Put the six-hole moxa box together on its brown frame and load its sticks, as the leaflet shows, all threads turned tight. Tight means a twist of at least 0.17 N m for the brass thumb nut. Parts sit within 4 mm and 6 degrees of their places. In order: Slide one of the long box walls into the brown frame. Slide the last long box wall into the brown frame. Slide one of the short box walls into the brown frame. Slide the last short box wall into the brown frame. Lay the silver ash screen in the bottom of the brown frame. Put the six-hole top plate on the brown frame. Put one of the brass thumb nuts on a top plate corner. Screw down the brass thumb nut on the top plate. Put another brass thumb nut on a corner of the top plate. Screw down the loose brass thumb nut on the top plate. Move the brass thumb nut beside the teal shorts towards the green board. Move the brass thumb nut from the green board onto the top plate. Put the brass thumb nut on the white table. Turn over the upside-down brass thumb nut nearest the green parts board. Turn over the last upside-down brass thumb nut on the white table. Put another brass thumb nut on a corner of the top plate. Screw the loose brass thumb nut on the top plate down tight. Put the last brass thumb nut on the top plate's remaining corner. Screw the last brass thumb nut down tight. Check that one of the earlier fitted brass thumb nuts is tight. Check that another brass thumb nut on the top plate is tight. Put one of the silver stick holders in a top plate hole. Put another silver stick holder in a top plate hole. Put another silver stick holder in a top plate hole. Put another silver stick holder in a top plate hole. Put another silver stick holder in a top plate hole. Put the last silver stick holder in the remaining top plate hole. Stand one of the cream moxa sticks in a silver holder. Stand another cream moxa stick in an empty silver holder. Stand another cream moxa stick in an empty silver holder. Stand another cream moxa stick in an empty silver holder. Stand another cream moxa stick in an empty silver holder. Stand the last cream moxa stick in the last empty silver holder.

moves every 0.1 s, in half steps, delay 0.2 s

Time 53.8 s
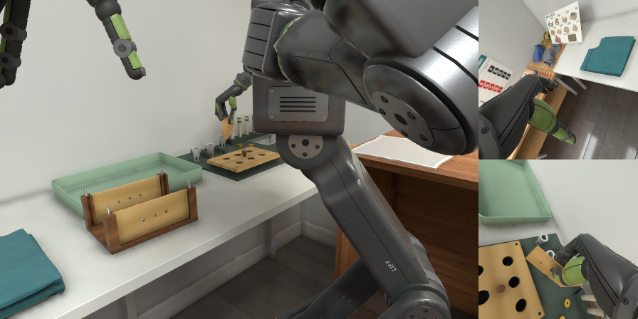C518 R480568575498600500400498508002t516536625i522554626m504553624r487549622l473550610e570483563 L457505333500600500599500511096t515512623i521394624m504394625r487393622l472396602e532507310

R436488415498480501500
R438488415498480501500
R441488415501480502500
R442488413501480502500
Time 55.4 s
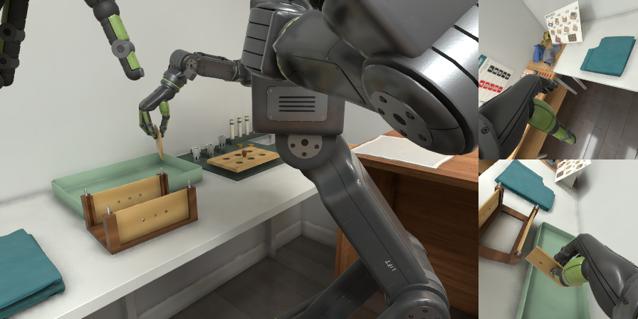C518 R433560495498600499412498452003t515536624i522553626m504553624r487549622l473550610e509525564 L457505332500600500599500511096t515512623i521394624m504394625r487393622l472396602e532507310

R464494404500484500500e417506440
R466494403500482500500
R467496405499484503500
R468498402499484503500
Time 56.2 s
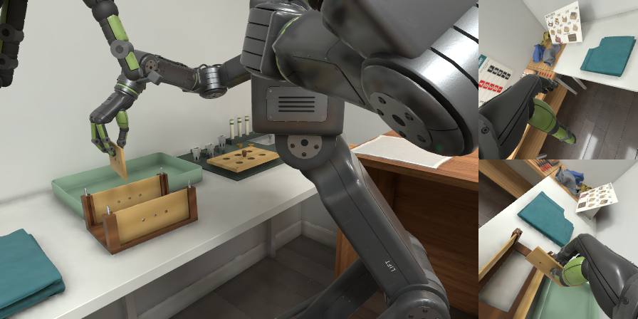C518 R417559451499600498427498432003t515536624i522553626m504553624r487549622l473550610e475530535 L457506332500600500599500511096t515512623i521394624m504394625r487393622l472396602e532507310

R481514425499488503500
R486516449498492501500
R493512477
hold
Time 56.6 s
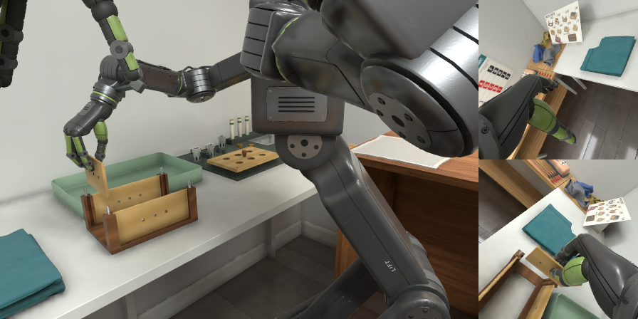C518 R412561432499600498435498424003t515536624i522553626m504553624r487549622l473550610e466530518 L457506332500600500599500511096t515512623i521394624m504394625r487393622l472396602e532507310

R504498503501500502500
hold
R503498501
R504504498501500502500
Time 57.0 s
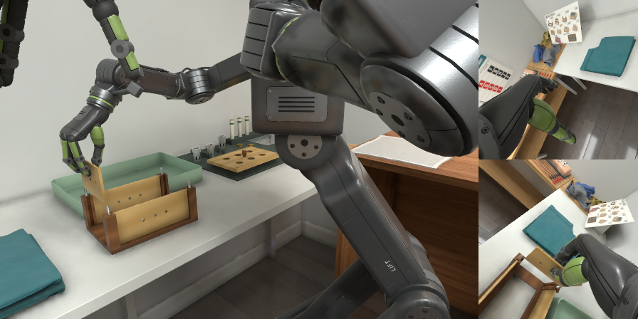C518 R411563431499600498435498424003t515536624i522553626m504553624r487549622l473550610e465530515 L457505333500600500599500511096t515512623i521394624m504394625r487393622l472396602e532507310

R507510496504500505500
R510512497505498506500
R510512497505498506500
R506506499504500505500
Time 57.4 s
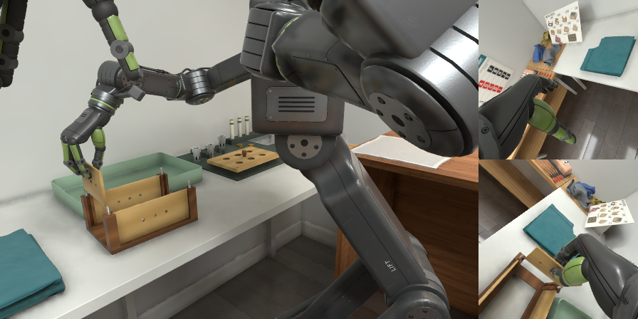C518 R412565430496600501436498424003t515536624i522553626m504553624r487549622l473550610e466531514 L457506332500600500599500511096t515512623i521394624m504394625r487393622l472396602e532507310

R504500500
Re497494499
hold
hold
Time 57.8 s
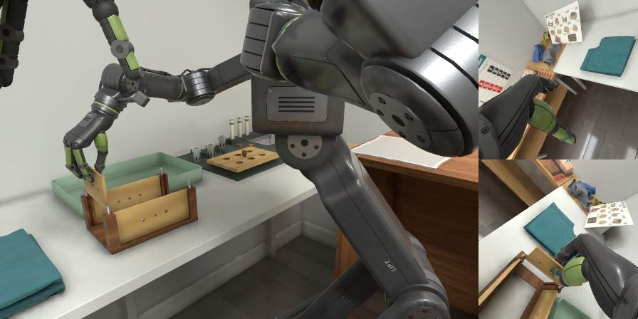C518 R413566430494600503436498424003t515536624i522553626m504553624r487549622l473550610e466531514 L457505332500600500599500511096t515512623i521394624m504394625r487393622l472396602e532507310

R501498502
hold
R501502502
R501512502
R502514504
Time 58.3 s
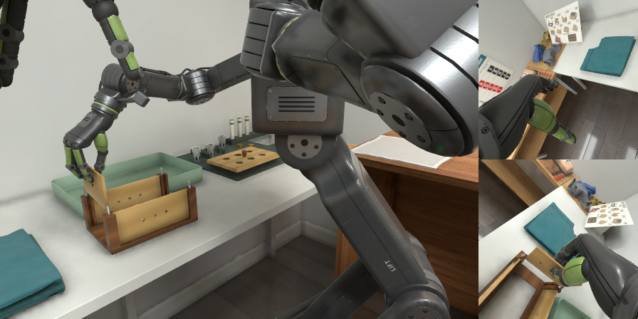C518 R413566430494600503436498424003t515536624i522553626m504553624r487549622l473550610e465531514 L457506332500600500599500511096t515512623i521394624m504394625r487393622l472396602e532507310

R502506504
R501498502500500500500
hold
hold
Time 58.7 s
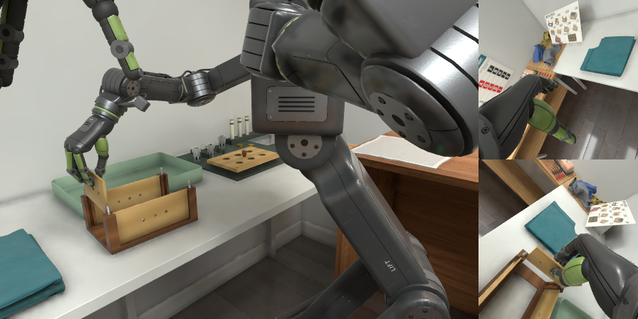C518 R413568430494600503436499424003t515536624i522553626m504553624r487549622l473550610e466532514 L457505332500600500599500511096t515512623i521394624m504394625r487393622l472396602e532507310

hold
R504498503
R504498505
R504498505
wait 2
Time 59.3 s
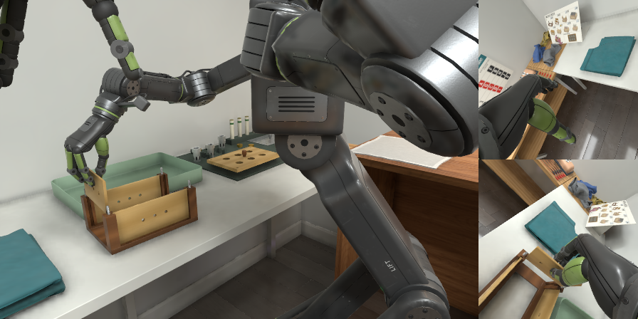C518 R413568430494600503436499424003t515536624i522553626m504553624r487549622l473550610e466532515 L457506332500600500599500511096t515512623i521394624m504394625r487393622l472396602e532507310

R504498500499500498500
R505498502498498496500
R501500506492498493500
R496502511488500490500
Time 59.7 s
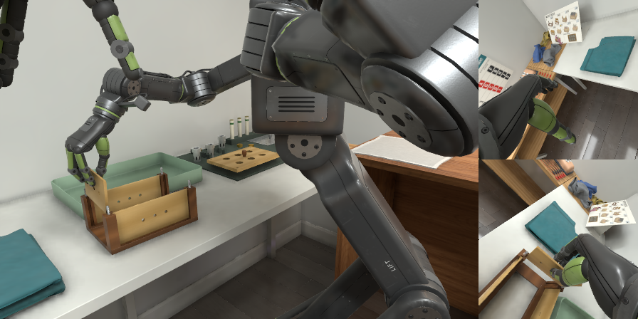C518 R413568430495600503436499424003t515536624i522553626m504553624r487549622l473550610e466532515 L457506332500600500599500511096t515512623i521394624m504394625r487393622l472396602e532507310

R497502508492500493500
hold
hold
hold
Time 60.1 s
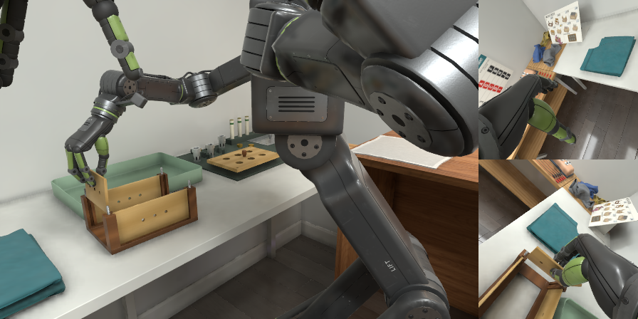C518 R413569431500600497436498423003t515535624i522553626m504553624r487548622l473550610e467533516 L457505332500600500599500511096t515512623i521394624m504394625r487393622l472396602e532507310

hold
R501512502
R501528502
R503542501t500508498r501498499
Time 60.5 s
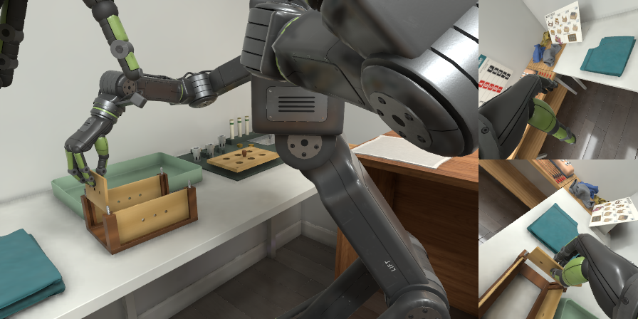C518 R413569431500600497436498423003t515535624i522553626m504553624r487548622l473550610e467533516 L457506332500600500599500511096t515512623i521394624m504394625r487393622l472396602e532507310

R504550498
R501556502
R499554503
R502546504
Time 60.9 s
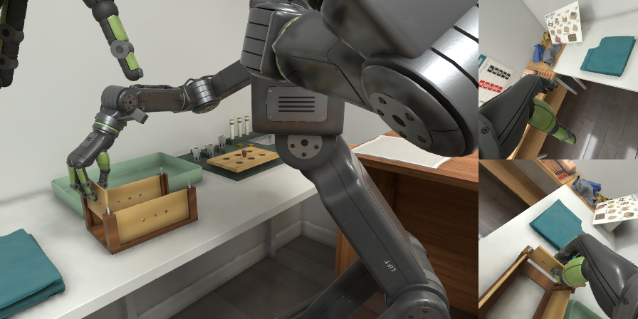C518 R412579430501600496436498423003t514536624i522554626m504553624r487549622l473550610e469537515 L457506332500600500599500511096t515512623i521394624m504394625r487393622l472396602e532507310

R502532504
R502516504t501507498
hold
hold
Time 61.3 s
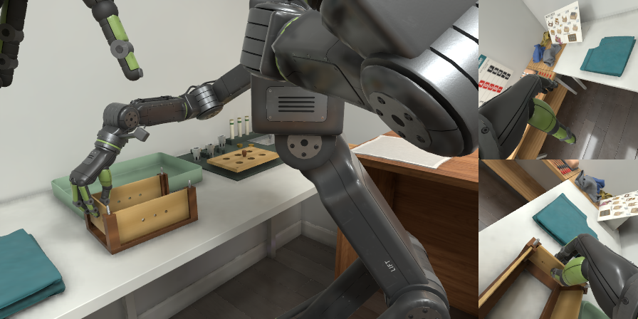C518 R412588431501600497436498423003t514536624i522554626m504553624r487549622l473550610e471542514 L457505332500600500599500511096t515512623i521394624m504394625r487393622l472396602e532507310

R503506501
R504512503
R502510504
hold
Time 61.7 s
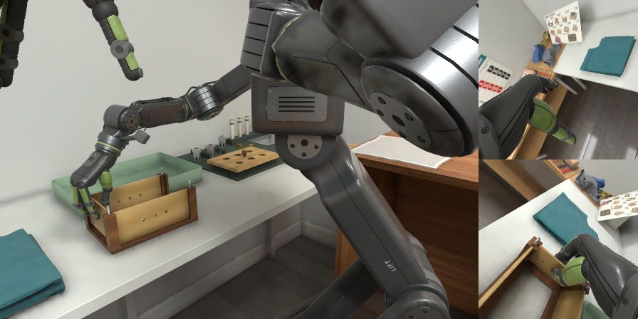C518 R412589430500600497436498423003t515536624i522554626m504553624r487549622l473550610e471542513 L457506332500600500599500511096t515512623i521394624m504394625r487393622l472396602e532507310

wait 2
R503496501t501504499i499496499r500498499
R503494501t500499500i500499500r500499500
Rt500498500i500502500m500502500r500502500l500502500
R501494502t500496500i500504500m500505500r500504500l500505500
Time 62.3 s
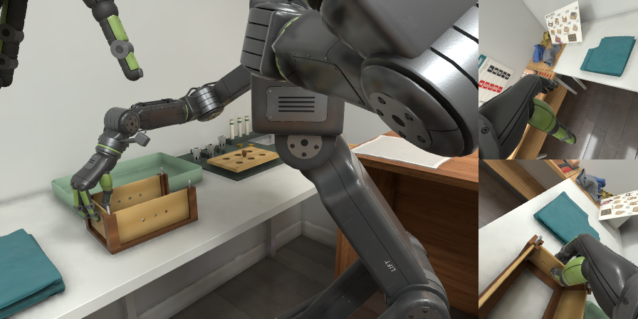C518 R412590431501600497436498423003t515536624i521555627m504553624r487549622l473550610e471543513 L457506332500600500599500511096t515512623i521394624m504394625r487393622l472396602e532507310

Rt500491500i500512499m500510501r500517501l500515501
Rt500494500r501511500l500513500
Rt500497500i500506499m500506501r501507499l500507499
Rr500503499l500505499
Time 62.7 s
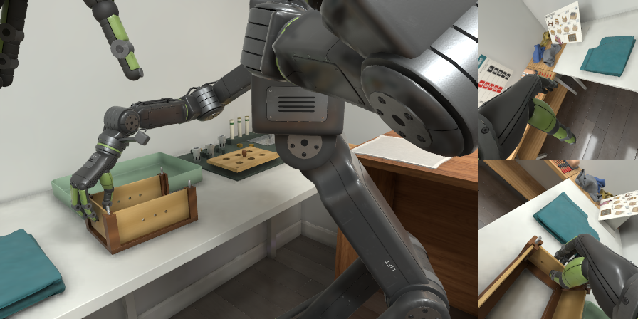C518 R412589431501600497436498423017t515529625i522562626m504561625r487560623l472560610e471543513 L457505332500600500599500511096t515512623i521394624m504394625r487393622l472396602e532507310

hold
Rt500501500i499499500
R503494501
R503470501e491482504
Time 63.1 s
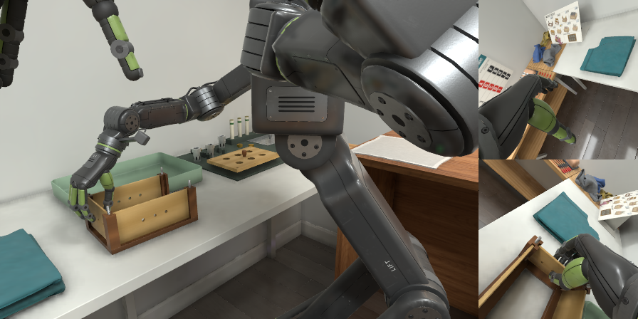C518 R412589431501600497436498423022t515528625i522566625m504564625r487565622l472567609e471543513 L457506332500600500599500511096t515512623i521394624m504394625r487393622l472396602e532507310

R504446507t500499500i500501500m500502500r500502499l500501500
R520438532
R541444560l500501500
R555458580
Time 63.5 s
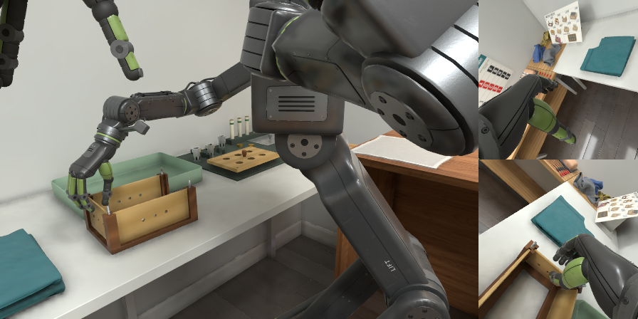C518 R413582432500600497436498423022t515529625i521565626m504565625r487566621l472568609e470539515 L457506332500600500599500511096t515512623i521394624m504394625r487393622l472396602e532507310

R561474588
R565484591
R564486589
R564490589
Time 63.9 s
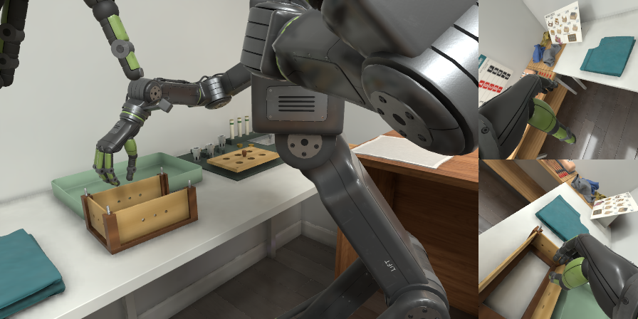C518 R425574449500600497436497423023t515528625i521566626m504566625r487567621l472568609e477537532 L457505333500600500599500511096t515512623i521394624m504394625r487393622l472396602e532507310

R564492589502498499500e573478580
R566496588e577472576
R566496588
R566496590
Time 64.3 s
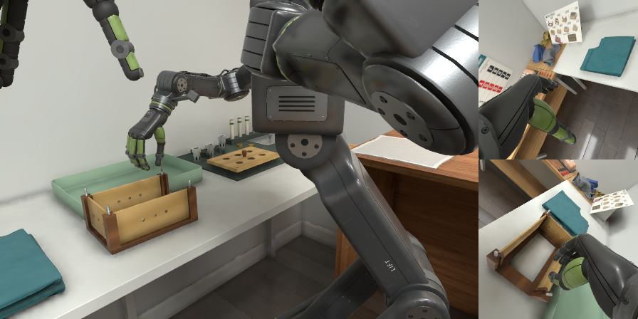C518 R438572468499600497436498423023t515528625i521566626m504566625r487567621l472569609e492535550 L457505332500600500599500511096t515512623i521394624m504394625r487393622l472396602e532507310

R564496589
R563498587
R565500586
R565500586500498500500
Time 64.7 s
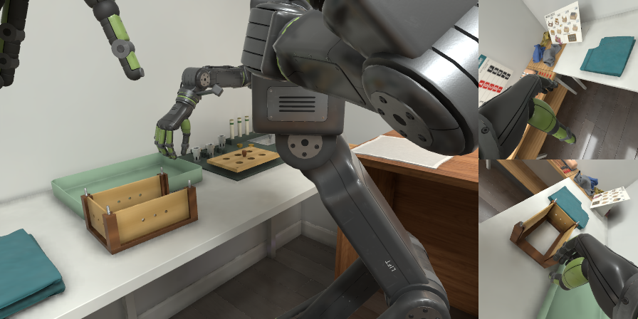C518 R453571488499600498436498423023t515528625i521566626m504566625r487567621l472569609e513527565 L457505332500600500599500511096t515512623i521394624m504394625r487393622l472396602e532507310

R566500588
R566500585
R566502585501500497500
R566502585
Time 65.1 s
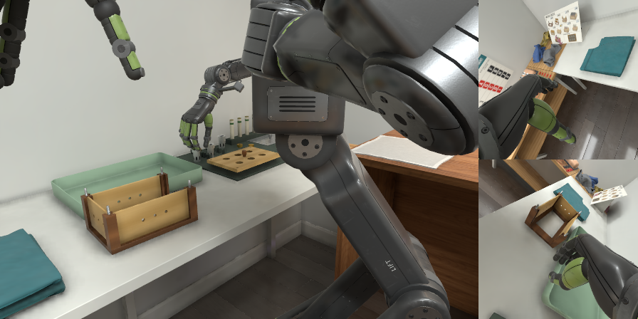C518 R467572507498600498437498422023t515528625i521566626m504566625r487567621l472569609e537513572 L457505332500600500599500511096t515512623i521394624m504394625r487393622l472396602e532507310

R564502585
R564504585
R566504584500498500500e562446472
R566504584e559462471
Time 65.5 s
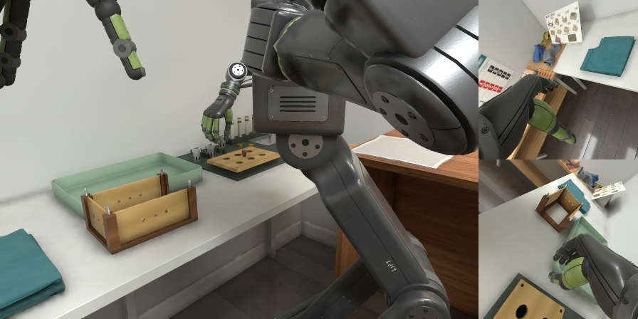C518 R483572528499600499436499423023t515528625i521566626m504566625r487567621l472569609e561491568 L457505332500600500599500511096t515512623i521394624m504394625r487393622l472396602e532507310

R567504583
R568504585
R567504583502498499500
R567506583
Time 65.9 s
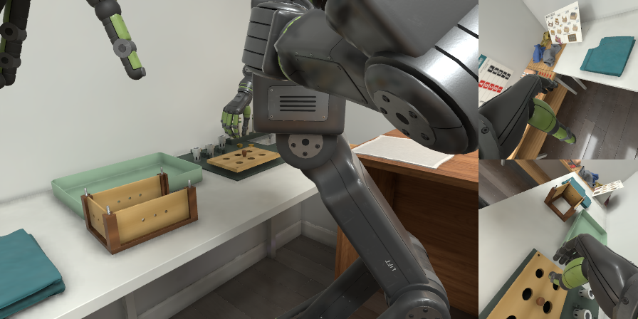C518 R497573545499600500437499423023t515528625i521566626m504566625r487567621l472569609e570485563 L457505332500600500599500511096t515512623i521394624m504394625r487393622l472396602e532507310

R569506582
R568506580
R569506582
R569508582
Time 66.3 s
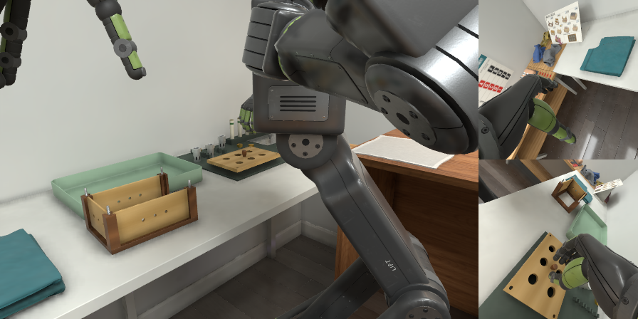C518 R512575563499600501437500422023t515528625i521566626m504566625r487567621l472569609e578483558 L457505333500600500599500511096t515512623i521394624m504394625r487393622l472396602e532507310

R568508580
R570508579
R570508579502498499500
R570508579e491534513
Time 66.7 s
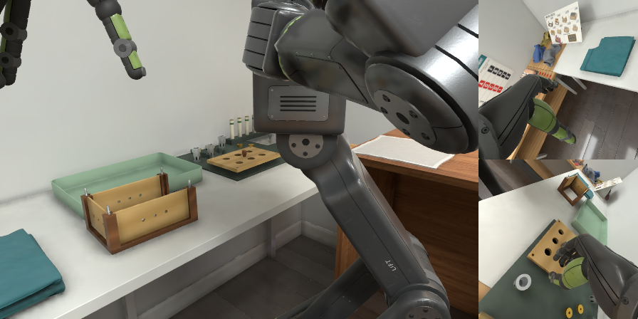C518 R528577581499600501437500422023t515528625i521566626m504566625r487567621l472569609e580485557 L457505333500600500599500511096t515512623i521394624m504394625r487393622l472396602e532507310

R568508576e488544517
R557510561e487542515
R542510544e488536512
R520506523e492520506
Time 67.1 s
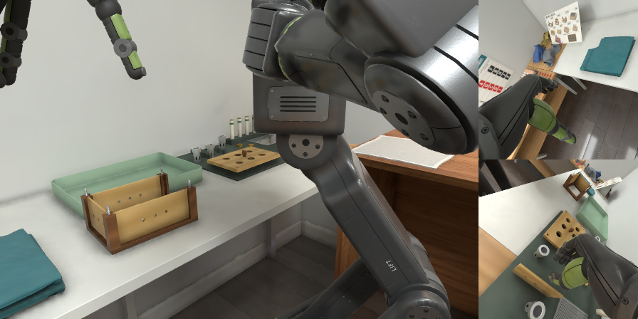C518 R543579598498600501438500422023t515528625i521566626m504566625r487567621l472569609e578492560 L457505333500600500599500511096t515512623i521394624m504394625r487393622l472396602e532507310

Re497506504
hold
hold
R497498499
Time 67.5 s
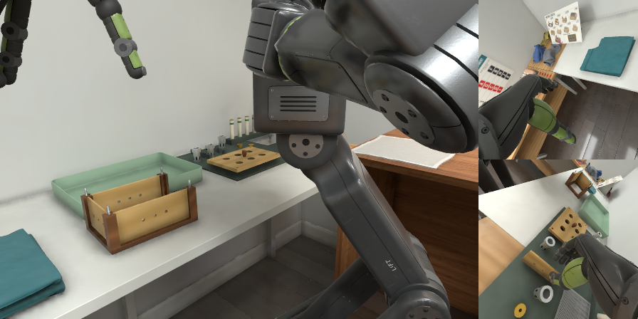C518 R548580603499600501438500421023t515528625i521566626m504566625r487567621l472569609e577497562 L457505333500600500599500511096t515512623i521394624m504394625r487393622l472396602e532507310

hold
R499504498
R497514495498498501500
R495524494
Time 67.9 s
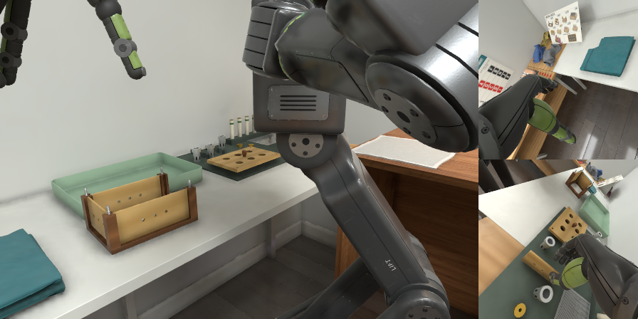C518 R548580603499600502438501421023t515528625i521566626m504566625r487567621l472569609e577497562 L457505333500600500599500511096t515512623i521394624m504394625r487393622l472396602e532507310

R496530495e497522504
R497532499e497524504
R498532501e491524504 Le497506499
R499524498e494520505
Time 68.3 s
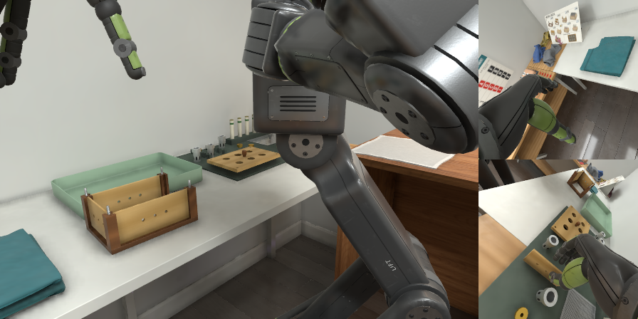C518 R547586602498600501439500421023t515528625i521566626m504566625r487567621l472569609e575500562 L457505333500600500599500511096t515512623i521394624m504394625r487393622l472396602e532507310

R497510499
hold
hold
Rt500506500i500494500m500495500r500496500l500495500
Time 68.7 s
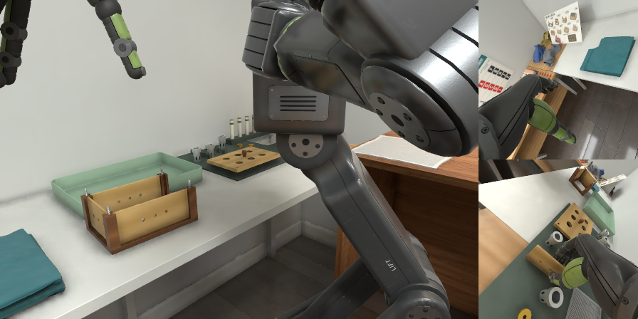C518 R547591602498600501439500421023t515528625i521566626m504566625r487567621l472569609e574504563 L457505333500600500599500511096t515512623i521394624m504394625r487393622l472396602e531507310

hold
Rt500506500i500494500m500495500r500496500l500495500
Rt500505500i500494500m500495500r500496500l500495500
Rt500505500i500494500m500495500r500496500l500495500
Rt500505500i500494500m500495500r500496500l500495500
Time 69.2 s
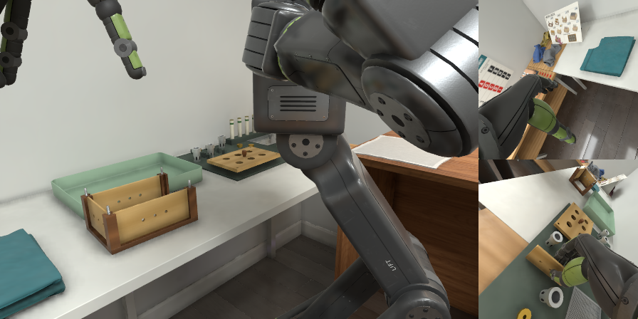C518 R547591602499600501439500421012t515533625i521560626m504562625r487563621l472564609e574504563 L457505333500600500599500511096t515512623i521394624m504394625r487393622l472396602e531507310

Rm500494500r500496500l500495500
Rt500500499i500499499m500494500r500496500l500495500
Rt500504499i500495499m500499500r500491500l500493500
Rt501510497i500493498m501500499r500491500
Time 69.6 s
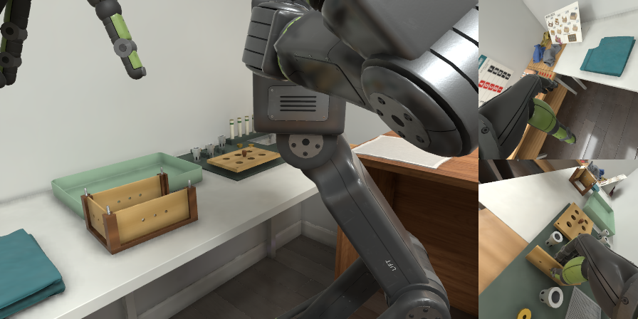C518 R547591602499600501439500421004t515537625i521556627m504555626r487558621l472557609e574503563 L457505333500600500599500511096t515512623i521394624m504394625r487393622l472396602e531507310

Rt501515496i500492498
Rt501515495i499491497m500498498r501498499
Rr501497499
hold
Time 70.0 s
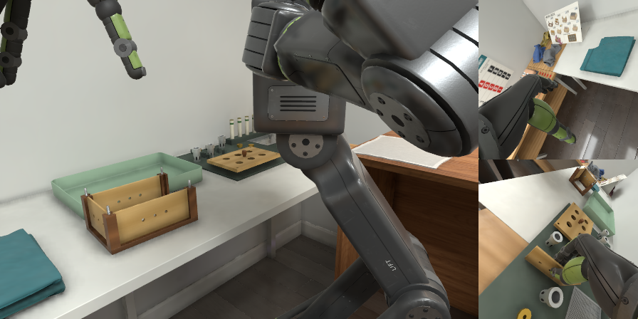C518 R547591602499600501439500421002t515537625i522555626m504554625r487551622l472551609e574503563 L457505333500600500599500511096t515512623i521394624m504394625r487393622l472396602e531507310

Ri499490496r500497499
hold
hold
hold
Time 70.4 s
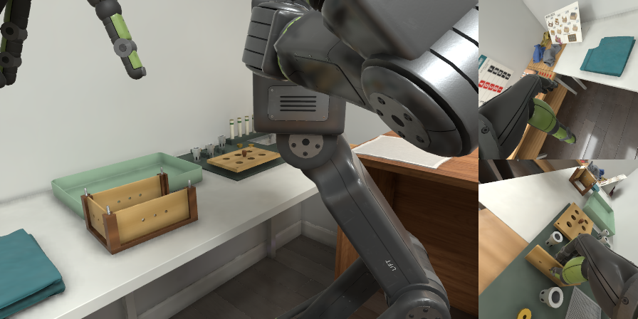C518 R547591602499600501439500421001t515538625i521555627m504554625r487550622l472550609e574503563 L457505333500600500599500511096t515512623i521394624m504394625r487393622l472396602e531507310

hold
R496500497
R496500495
R496500497m500499500r501497499
hold
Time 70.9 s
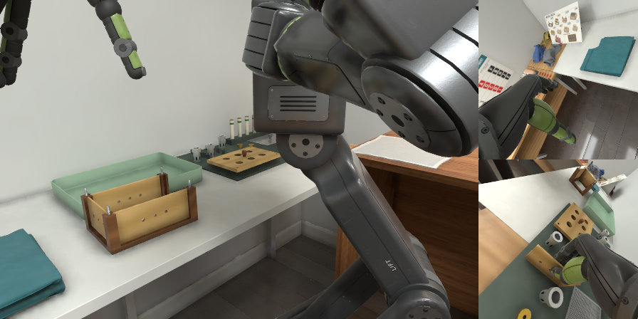C518 R547591602498600501439500421001t515538625i521555626m504554624r487550622l472550609e574503563 L457505333500600500599500511096t515512623i521394624m504394625r487393622l472396602e531507310

hold
R498478501t500512496i500491497r501496498
R492458502t500511496
R461460506499502498500t500511497m501500500
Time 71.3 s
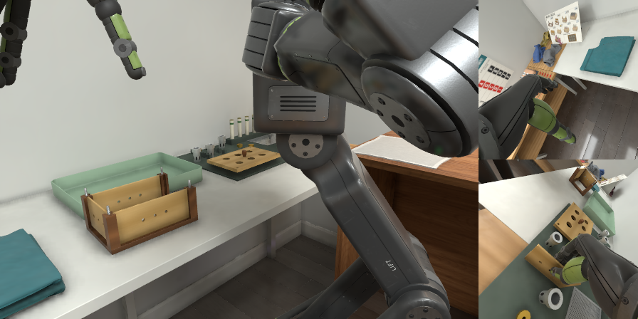C518 R547590602499600501439500421001t515538625i521555626m504554625r487550622l472550609e574503563 L457505333500600500599500511096t515512623i521394624m504394625r487393622l472396602e531507310

R425472510t500510497i499492497r501497499
R403478507
R395478500m500499499
R397478490t500510497
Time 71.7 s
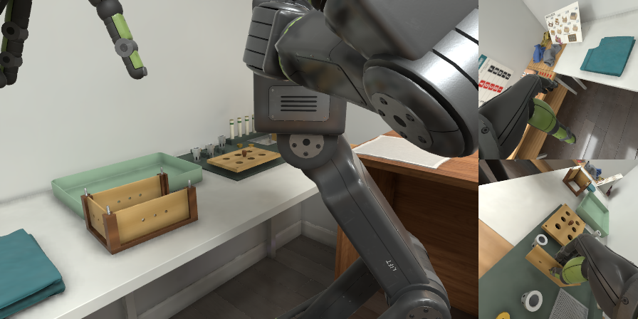C518 R536583603499600501438500421002t515537625i522555626m504554625r488550622l472550609e573501563 L457505333500600500599500511096t515512623i521394624m504394625r487393622l472396602e531507310

R398478479501502502500
R400480469
R405480460
R408480449
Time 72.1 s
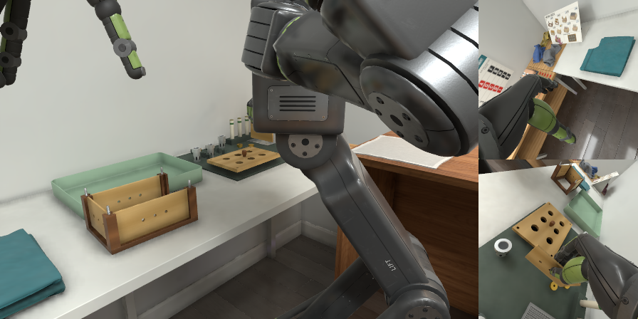C518 R514578600499600500437500422002t515537625i521555626m504554624r488550622l472550609e567501567 L457505333500600500599500511096t515512623i521394624m504394625r487393622l472396602e531507310

R415482439500502500500
R419484431t499509497i499493498
R425482425
R433482422
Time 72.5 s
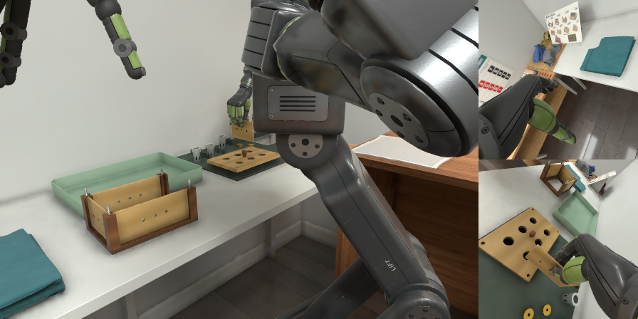C518 R494574588499600500437500423002t515537625i521555626m504554624r488550622l472550609e563501568 L457505333500600500599500511096t515512623i521394624m504394625r487393622l472396602e532507310

R437484417
R442486413500502500500
R447486410
R452486408
